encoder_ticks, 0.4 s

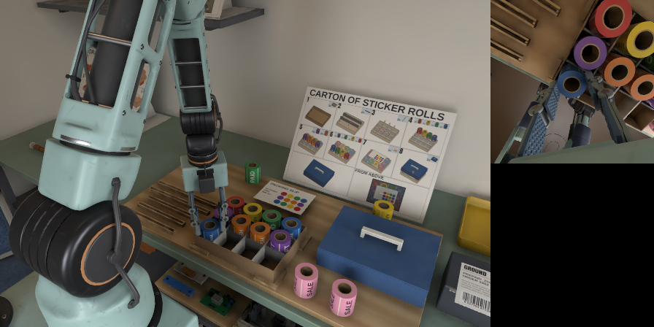R joints -3 29 17 130 -22 23 -8, 375 116 84, 0 0 -100, 73 -69 0, 46. Torso joints 381. Base. Camera -111 -341 664, 69 49 -53, 57 -82 -3
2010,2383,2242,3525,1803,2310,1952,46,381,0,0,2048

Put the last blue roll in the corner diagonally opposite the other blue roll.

2003,2387,2236,3527,1798,2302,1957,35,380,0,0,2048
